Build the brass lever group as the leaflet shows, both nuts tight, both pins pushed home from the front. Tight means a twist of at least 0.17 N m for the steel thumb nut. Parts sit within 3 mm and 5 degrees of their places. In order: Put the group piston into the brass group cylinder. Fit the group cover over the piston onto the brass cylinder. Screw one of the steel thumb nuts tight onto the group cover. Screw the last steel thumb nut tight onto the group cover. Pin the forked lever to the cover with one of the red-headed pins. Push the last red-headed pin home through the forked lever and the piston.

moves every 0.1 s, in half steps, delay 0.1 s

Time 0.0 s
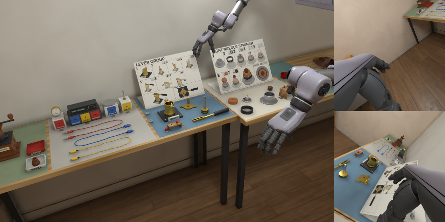C531 R548652669500600500407500463096t515488623i526605624m505606625r484606622l460602603e630566721 L580652438500600500593500538096t515512623i526395624m505394625r484394622l460398603e667612494

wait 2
Rr501490501l500498501
Rr504458494l505476507
Rr505437467l511447495
Rr504449447l512440467
Rr501477457l507461453
Rr500496479l502489465
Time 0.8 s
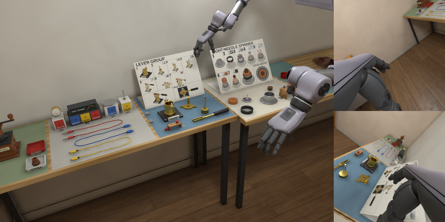C531 R548652669500600500407500463096t515488623i526605624m505606625r489543591l471549598e630566721 L580652438500600500593500538096t515512623i526395624m505394625r484394622l460398603e667612494

Rr500499493l499501485
Rr500500495l500501494
Lm500502500
Rr500501498 Lm500519499r501511501l500502501
Lm500544485r504542494l505524507
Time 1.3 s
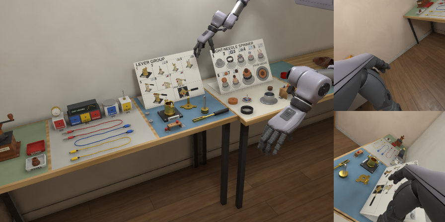C531 R548652669500600500407500463096t515488623i526605624m505606625r489540567l473538560e630566721 L580652438500600500593500538096t515512623i526395624m505394625r484394622l460398603e667612494

Lm500555462r505563467l511553495
Li500501500m500541456r503551447l512561467
Lr501523457l507539453
Lr500504479l502511465
Li500499500m500501493r500501493l499498485
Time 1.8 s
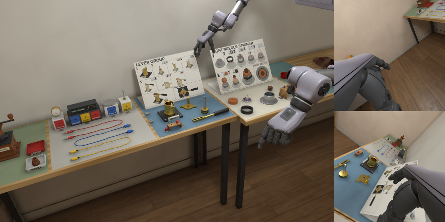C531 R548652669500600500407500463096t515488623i526605624m505606625r489540566l473537560e630566721 L580652438500600500593500538072t515512623i526396625m505456582r489460575l474464577e667612494

Li500501501m500500495r500500495l500499494
R499504494500498500500t500503501i500497501m500496500 L506502508500502500500t500497501i499508501
R496514480500494500500t500507501i499493501m500493500 L520504521500504500500t500493501i499512501r500499498
R495526457500490500500t500510501i499490501m500490500 L537506537500506500500t500490501i499512500
R491536437500484500500t500511501i499490500m500489500 L549508551500510500500t500489501i499511500
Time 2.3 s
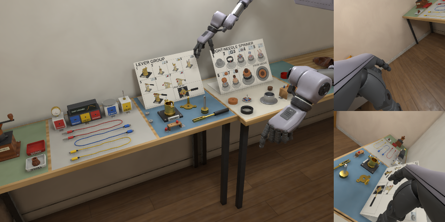C531 R547653667500600500408500461096t515491624i526602626m505603625r489540566l473537560e634574718 L581652440500600500593500536064t515509624i525403626m505456575r489460567l473463560e670614495

R488542422500480500500t500510500i499490500m500489500 L559510564500512500500t500490500i499510500
R486548410501478502500t500511500i499490500m500489500 L569514575502514499500t500489500i499511500
R487554403501476502500t500511500i499490500m500489500 L576514580502516499500t500489500i499511500
R485554404500474500500t500511500i499490500m500489500 L576514580502516499500t500489500i499511500
R485554404500474500500t500511500i499490500m500489500 L575514582502516499500t500490500i499511500
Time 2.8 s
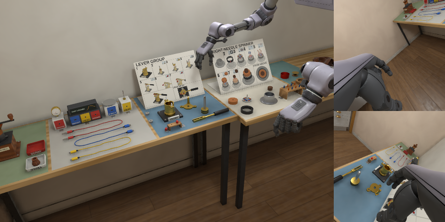C531 R545665646500600500416500445063t515508625i524585626m505585625r489540566l473537560e640611689 L598655458500600499597500526039t515492625i523421626m505456575r489460566l473463560e692619501

R485554404501476502500t500510500i499489500m500489500 L575514582503516501500t500491500i500505500
R485554404501476502500t500509500i499495500m500495500 L575514582503516501500t500492500i500505500
R486552405502476499500t500502500i500495500m500495500 L574514581502516499500t500491500i500504500
R487548414500478500500t500503500 L568514573502514499500t500499499i500505499
R489542427500482500500t500502499i500496499r500500499 L559512561502512499500t500494499i499510498m500500498r500500498l500499498
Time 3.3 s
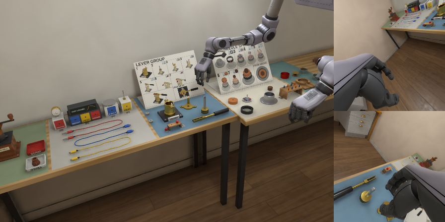C531 R541680620500600500431500427036t515521625i523573626m505572625r489540566l473537560e634624657 L618659480500600499599500512019t515478625i522432626m505456575r489460566l473463560e717618511

R493538452501488502500t500509498i500494499m500495499r500500497l500500498 L547510550502510499500t500498500i500501500m500500499r500500499l500499500
R496534480t500501500i500499500m500499500r500499500l500500499 L530506536501508502500t500498500i500501500
R500526496i500502500m500501500r500500501l500500501 L518504522t501492499i500504499m500500499r500500499l500500499
R500510500500500500500l500500501 Lt500499500i500497500m500500501r500500501l500501500
Li500496501
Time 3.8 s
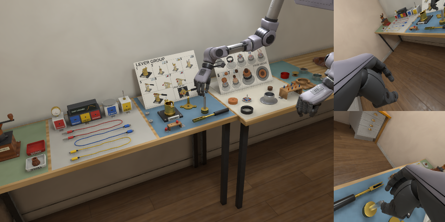C531 R539690609500600500438500421029t515525624i522569625m505569625r489540566l473537559e629625645 L629661492500600500600500504012t515474624i522438625m505456573r489460565l473462559e729615519

Ll500500501
hold
R502508504
R503522505t500501500i500501500
R503534505t500505500i500497500m500496500
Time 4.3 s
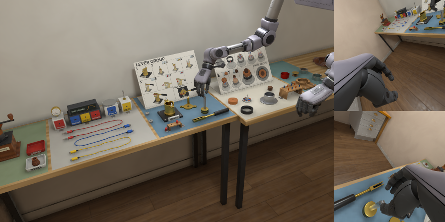C531 R539690609500600500439500421032t515523624i523571625m505570625r489540566l473537560e629625645 L629661492500600500600500504014t515474624i522434626m505456574r489460566l473462559e729615518

R502540504t500506500i500496500m500495500
R501538502t500505500m500495500
R500532500t500505500i500496500m500495500
R500522500t500504500i500496500m500495500
Rt500504500i500496500m500495500
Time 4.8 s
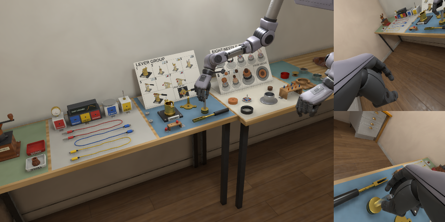C531 R540700610500600500438500421021t515530624i522567625m505565625r489540566l473537560e627624644 L629661492500600500600500504014t515474624i522434626m505456574r489460566l473462559e729615518

Rt500499500i500496500m500495500
Rt500499500i500496500m500495500
Ri500496500m500495500
Ri500496500m500495500
Ri500496500m500495500
